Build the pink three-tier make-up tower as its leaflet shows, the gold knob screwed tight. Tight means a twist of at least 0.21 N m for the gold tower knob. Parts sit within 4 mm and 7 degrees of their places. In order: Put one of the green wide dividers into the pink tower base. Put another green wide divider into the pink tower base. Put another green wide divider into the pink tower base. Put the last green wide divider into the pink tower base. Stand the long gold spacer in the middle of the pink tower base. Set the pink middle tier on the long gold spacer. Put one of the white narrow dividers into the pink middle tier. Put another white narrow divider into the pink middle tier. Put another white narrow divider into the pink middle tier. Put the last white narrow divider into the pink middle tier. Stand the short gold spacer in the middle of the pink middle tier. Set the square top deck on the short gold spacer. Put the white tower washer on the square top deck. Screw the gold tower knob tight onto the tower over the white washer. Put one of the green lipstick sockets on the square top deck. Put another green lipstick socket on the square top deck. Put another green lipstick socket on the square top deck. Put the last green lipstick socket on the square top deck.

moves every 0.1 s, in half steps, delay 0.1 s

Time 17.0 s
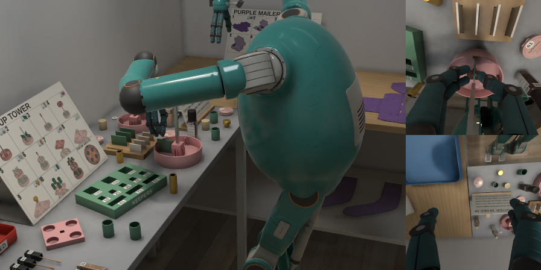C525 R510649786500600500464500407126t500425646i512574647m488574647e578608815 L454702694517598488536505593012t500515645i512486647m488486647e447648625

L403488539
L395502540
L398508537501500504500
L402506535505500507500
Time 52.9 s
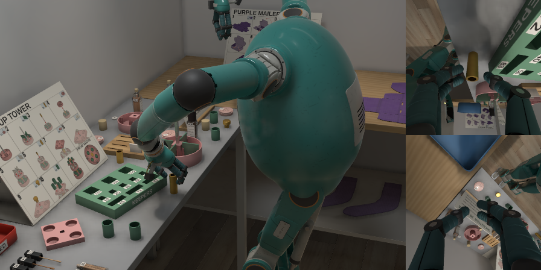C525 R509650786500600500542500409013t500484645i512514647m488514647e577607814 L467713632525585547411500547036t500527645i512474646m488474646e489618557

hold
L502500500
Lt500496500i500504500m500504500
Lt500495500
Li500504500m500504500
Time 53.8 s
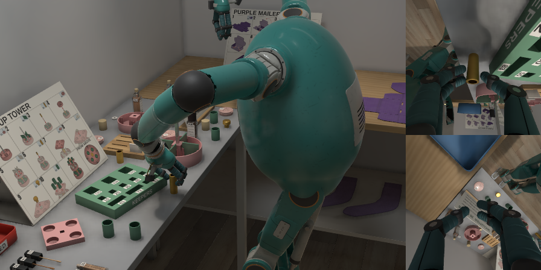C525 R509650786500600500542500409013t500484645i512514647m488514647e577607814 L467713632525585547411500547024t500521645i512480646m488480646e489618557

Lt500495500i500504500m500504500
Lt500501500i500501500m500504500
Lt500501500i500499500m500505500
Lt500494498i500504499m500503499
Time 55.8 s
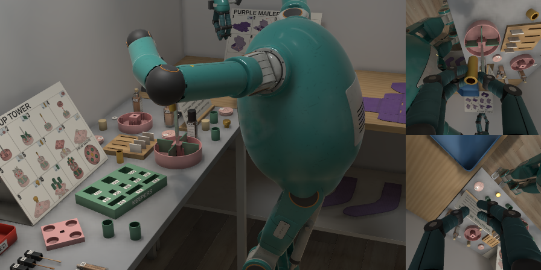C525 R509650786500600500542500409013t500484645i512514647m488514647e577607814 L467660669526585545414500550012t500514644i512482646m488486645e470619571

L508474578502502498500
L506490554
L504498530502500498500
L502500512
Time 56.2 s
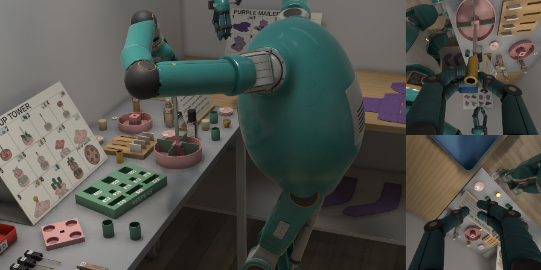C525 R509650786500600500542500409013t500484645i512514647m488514647e577607814 L469653686527585545414500551012t500514644i512482646m488486645e457621587

hold
L498500500
hold
hold
hold
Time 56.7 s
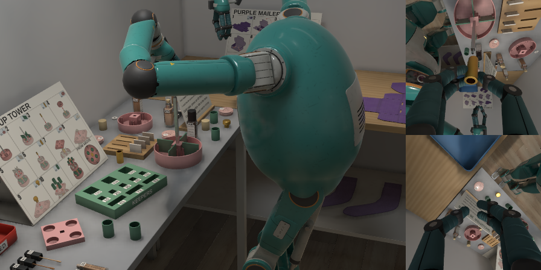C525 R509650786500600500542500409013t500484645i512514647m488514647e577607814 L469653688527585545414500551012t500514644i512482646m488486645e456622589

L500502500498500500500
L500502502494500501500
L500502502492500503500
L500502502490500503500
L502502502490500503500i500519492
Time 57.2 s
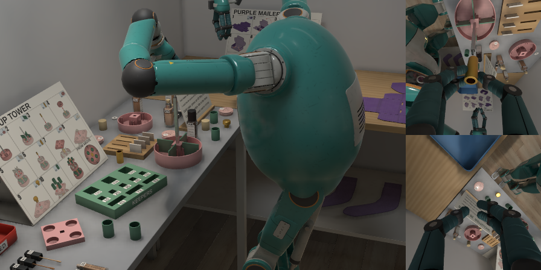C525 R509650786500600500542500409013t500484645i512514647m488514647e577607814 L469653688526587543414501551012t500514644i512482646m488486645e456621590

L500502502490500503500
L500502502490500503500
L500502502492500501500
L500502502492500501500
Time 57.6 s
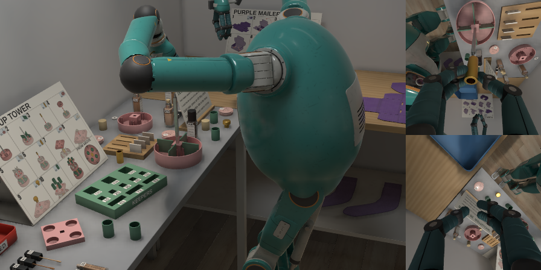C525 R509650786500600500542500409013t500484645i512514647m488514647e577607814 L469654688524590536414502551012t500514644i512483646m488486645e454620594

L500504502490500503500
L500504502490500503500
L500504502492500503500
L500506500494500503500
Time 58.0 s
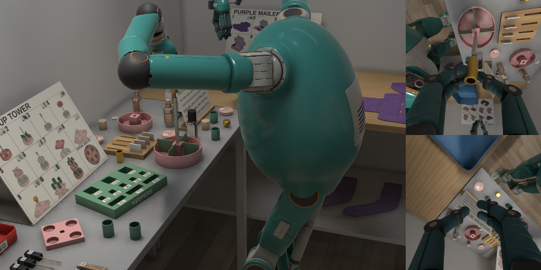C525 R509650786500600500542500409013t500484645i512514647m488514647e577607814 L469655688523593530414504551012t500514644i512483646m488486645e452619598

L502510500
L502510500498502500500
L500512500
L498512500
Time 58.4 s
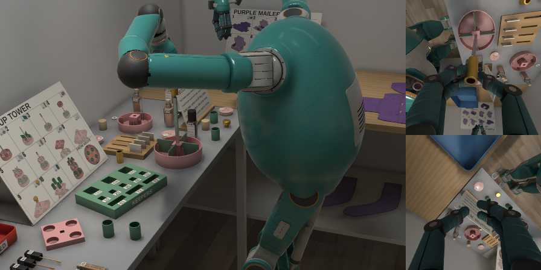C525 R509650786500600500542500409013t500484645i512514647m488514647e577607814 L469657688522594527414505551012t500514644i512483646m488486645e452619600

L500512500
L500510500
L500510500
L500512500
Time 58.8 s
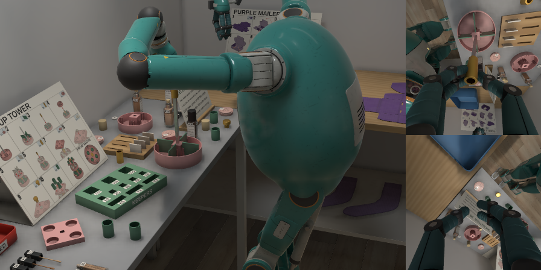C525 R509650786500600500542500409013t500484645i512514647m488514647e577607814 L469659688522594527414505551012t500514644i512483646m488486645e452620599

L500512500
L500508500
L500504500
hold
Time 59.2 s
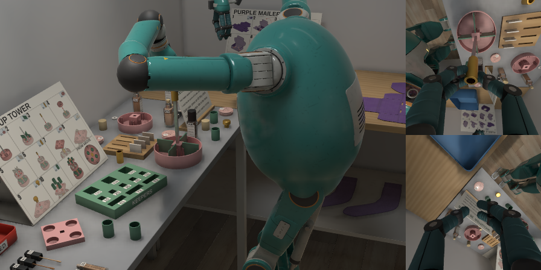C525 R509650786500600500542500409013t500484645i512514647m488514647e577607814 L469661688522594527414505551012t500514644i512483646m488486645e452621599

hold
L502520500
L502540500
L500554500502500498500e500520490
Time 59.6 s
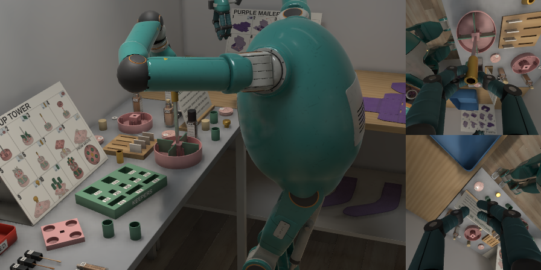C525 R509650786500600500542500409013t500484645i512514647m488514647e577607814 L469662689522594527414505551012t500514644i512483646m488486645e452622599

L498556500504500497500
L500560500508498497500i500520491m500511496
L502560500511498494500
L500562498515498492500
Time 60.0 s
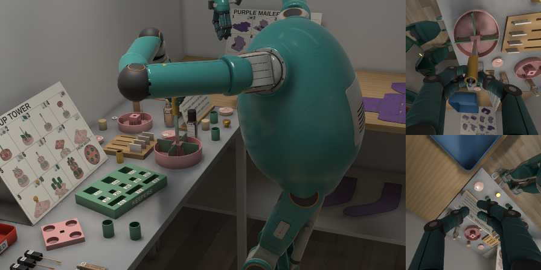C525 R509650786500600500542500409013t500484645i512514647m488514647e577607814 L469675689523593530414505551012t500514644i512483646m488486645e452628597

L500562498515500492500
L500562500513500492500
L500560500509500495500
L500556500
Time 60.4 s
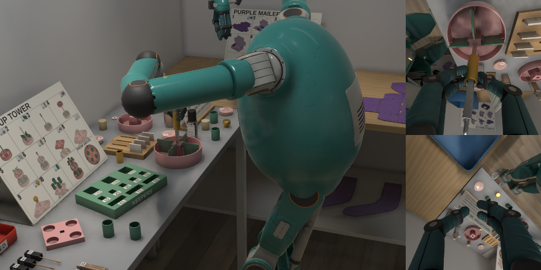C525 R509650786500600500542500409013t500484645i512514647m488514647e577607814 L469688688528588539414505551012t500514644i512483646m488486646e454637591

L500550502
L500536502
L502522502
L502510502
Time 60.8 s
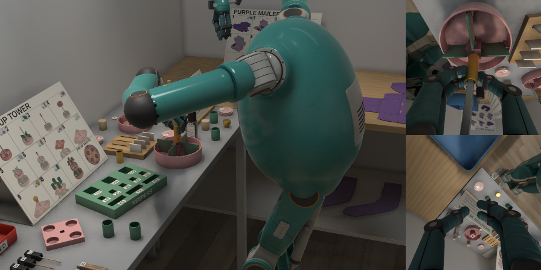C525 R509650786500600500542500409013t500484645i512514647m488514647e577607814 L469699689529587540414505551013t500514645i512483646m488486646e455643590

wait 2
L500500500
hold
R500500500
hold
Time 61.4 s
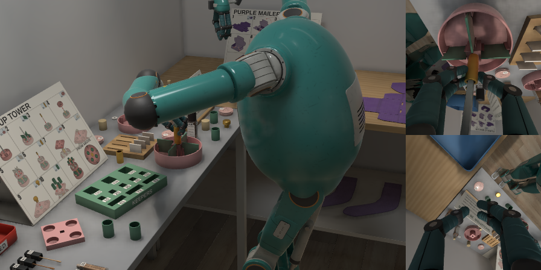C525 R509650786500600500542500409013t500484645i512514647m488514647e577607814 L469700689529587540414505551012t500514645i512483646m488486646e455643590

L500500500
hold
hold
hold
R477510497502498502500t500495500i500506500m500506500 Lt500488495i500514495m500508497
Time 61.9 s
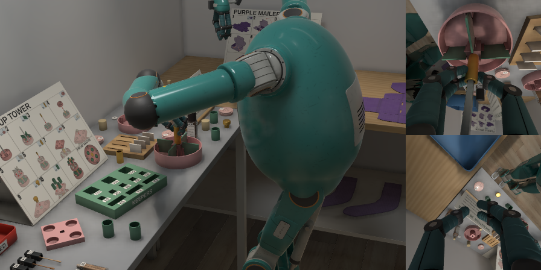C525 R509650786500600500542500409013t500484645i512514647m488514647e577607814 L469700688529587540414505551012t500514645i512483646m488486646e455643590

R452520491502496502500t500486500i500514500m500514500 Lt500496499i500504499m500502499
R427536483504490501500t500484500i500516500m500516500 Lt500501500i500499500m500499500
R408546477504484501500 Lt500502500i500498500m500498500
R397556475504474497500t500494500 Lt500503500i500497500m500497500
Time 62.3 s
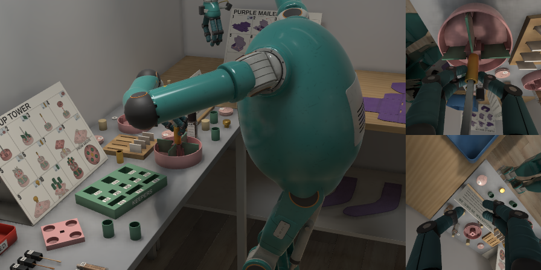C525 R497656784499600502547502412038t500471645i512527647m488527647e567609815 L469700689529587540414505551016t500516645i512481646m488485646e455643590

R395560473503468493500 Lt500505500i500496500m500495500
R394560469501464494500e383534473 Lt500510500i500491500m500490500
R394560467499464496500e392532466 L498498498i500493500
R396560465496466499500e401534460 L490490485i500497500
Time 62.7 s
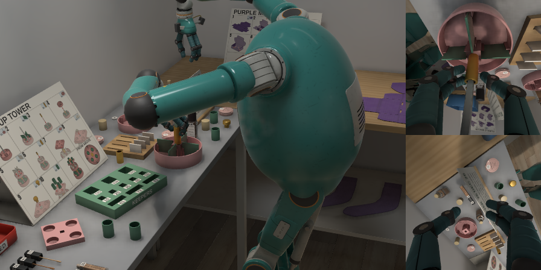C525 R475669777503600503566500425046t500468645i512531647m488531647e542616812 L469700689529587540414505551029t500523645i512475646m488478646e455643590

R397560461494468501500 L479482471
R398558457494470503500 L472474460
R400562456495470505500 L469470452
R403566460497472505500 L466462447
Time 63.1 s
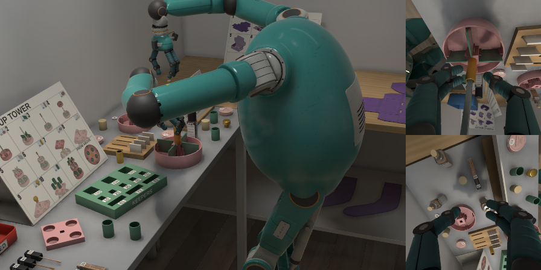C525 R456680770504600501580497440046t500468645i512531647m488531647e521624802 L465696683529587541414505551036t500527645i512474646m488474646e457640586

R405570462499474504500 L465450441496500501500i500500501
R409570461501476506500 L467434430488500504500
R421566461501478506500 L472422423481500509500
R445552468501484504500 L475418417476502514500
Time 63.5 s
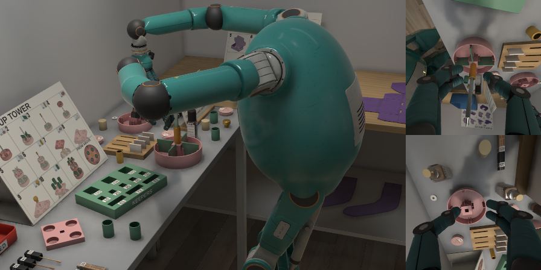C525 R434696760501600500591499459046t500468645i512531647m488531647e505634787 L457683668527589536414506551036t500527645i512474647m488474646e463631577

R466538475500492502500 L475420413474502516500
R482520487 L479418414474502518500
R493508495 L482416418474502518500
R498502500500500502500 L486418423473502520500
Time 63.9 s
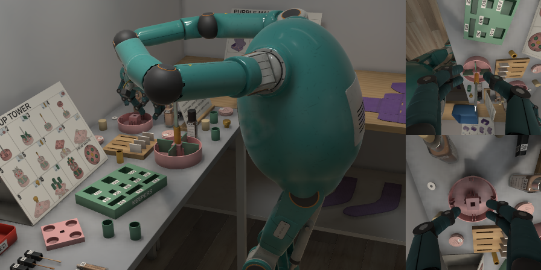C525 R427703755501600500593499464046t500468645i512531647m488531647e499639776 L452668651517596521414504551036t500527645i512474647m488474646e471618570

L489424429473500520500
L493444440478500517500
L493466456486500512500
L496484476491502507500
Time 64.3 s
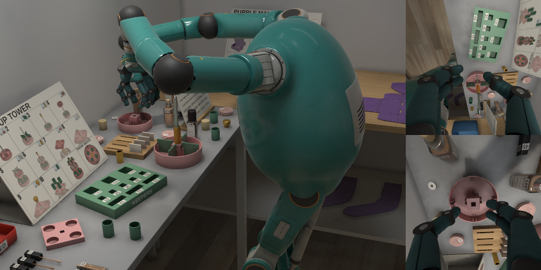C525 R427704755500600500593500464046t500468645i512531647m488531647e499639776 L450652636503600504414501551036t500527645i512474647m488474646e477611567

hold
L500500500500500500500
hold
hold
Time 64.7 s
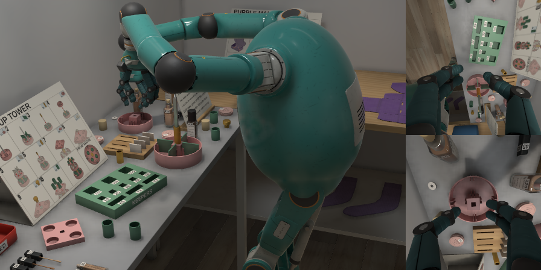C525 R427704755500600500593500464046t500468645i512531647m488531647e499639776 L449650633500600500414500551036t500527645i512474647m488474646e479610566

R497514496500498500500
R495530493e494510485
R497542492e496514484
R497538494
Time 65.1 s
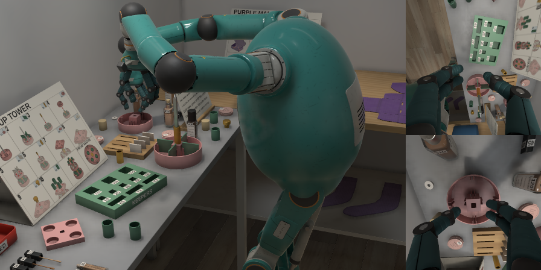C525 R426708754500600500594500465046t500468645i512531647m488531647e498640775 L449650633500600500414500551036t500527645i512474647m488474646e479610566

R499536496
R500528498
R500516500
hold
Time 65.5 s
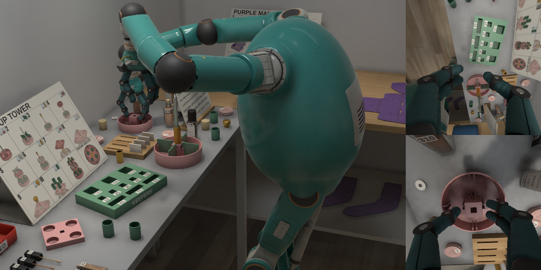C525 R426715754500600500594500465046t500468645i512531647m488531647e498644773 L449651633500600500414500551036t500527645i512474647m488474646e479610566

hold
Rt500504500i500496500m500496500
Ri500495500m500495500
Rt500505500i500495500m500495500
Rt500505500i500495500m500495500
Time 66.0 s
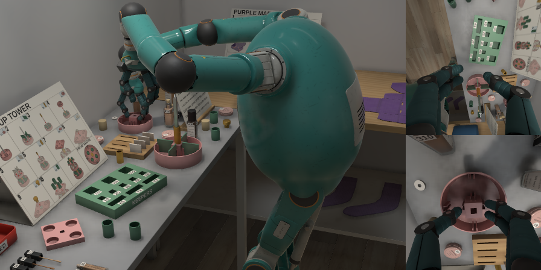C525 R426715753500600500594500465040t500471645i512528647m488528647e498644773 L449650633500600500414500551036t500527645i512474647m488474646e479610566

Rt500504500i500495500m500495500
Rt500504500i500495500m500495500
Rt500504500i500495500m500495500
Rt500504500i500495500m500494500
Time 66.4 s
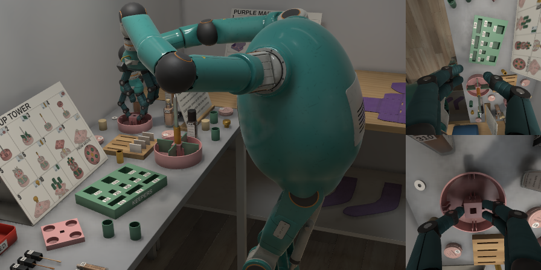C525 R426715753500600500594500465030t500476645i512522647m488522647e498644773 L449650633500600500414500551036t500527645i512474647m488474646e479610566

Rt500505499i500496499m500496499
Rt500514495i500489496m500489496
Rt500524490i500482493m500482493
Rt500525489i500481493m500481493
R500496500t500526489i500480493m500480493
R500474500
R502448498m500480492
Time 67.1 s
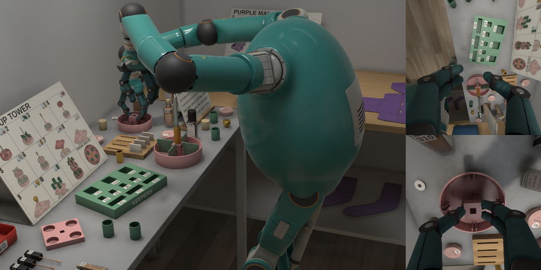C525 R426715754500600500594500465026t500477645i512521646m488521647e498644773 L449650633500600500414500551036t500527645i512474647m488474646e479610566

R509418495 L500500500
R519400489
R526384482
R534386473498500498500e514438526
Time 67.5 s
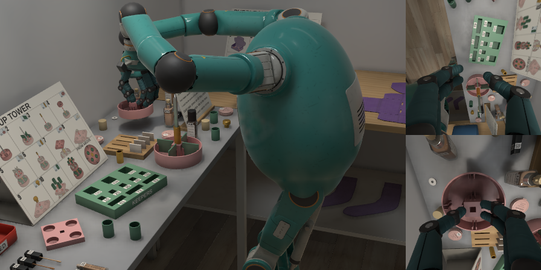C525 R429696752500600500594500465006t500489641i512512644m488512644e499636777 L449650633500600500414500551036t500527645i512474647m488474646e479610566

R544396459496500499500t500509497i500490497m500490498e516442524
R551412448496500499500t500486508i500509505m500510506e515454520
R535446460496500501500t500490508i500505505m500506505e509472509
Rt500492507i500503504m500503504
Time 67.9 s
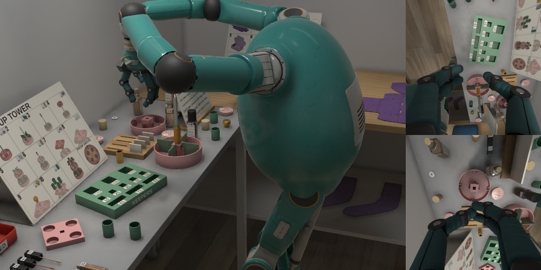C525 R438675743499600498594500465000t500494641i512507644m488507644e503624782 L449651633500600500414500551036t500527645i512474647m488474646e479610566

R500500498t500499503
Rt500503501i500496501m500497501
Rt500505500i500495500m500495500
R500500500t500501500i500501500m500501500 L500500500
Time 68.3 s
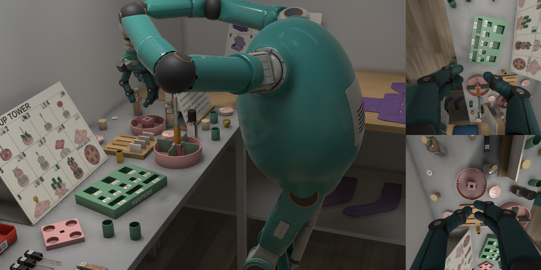C525 R438674742500600497594499465001t500490646i512508647m488508647e503623782 L449651633500600500414500551036t500527645i512474647m488474646e479610566

R500514502500502500500t500489500i500512500m500511500
R501534506500506500500t500479500i500521500m500521500
R502560512500512498500t500478500i500522500m500522500
R502582516502518500500i500516500
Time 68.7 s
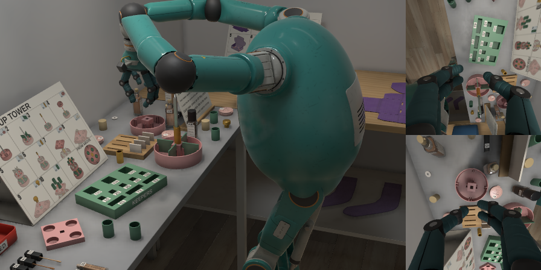C525 R439679743500600497593499462023t500479646i512519647m488519647e503625783 L449651633500600500414500551036t500527645i512474647m488474646e479610566

R502590516502522500500
R502588516502522500500
R500574512504516499500
R501554508504508499500e500518498
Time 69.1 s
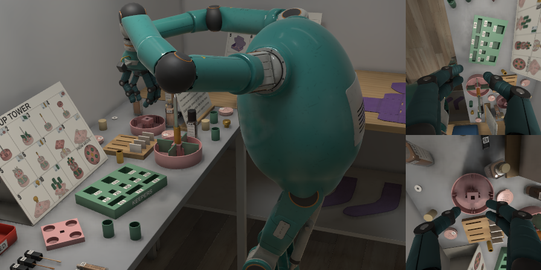C525 R439698746500600498586499448046t500468646i512531647m488531647e504635785 L449651633500600500414500551036t500527645i512474647m488474646e479610566

R501530504502504502500
R500512502
R500504500
hold
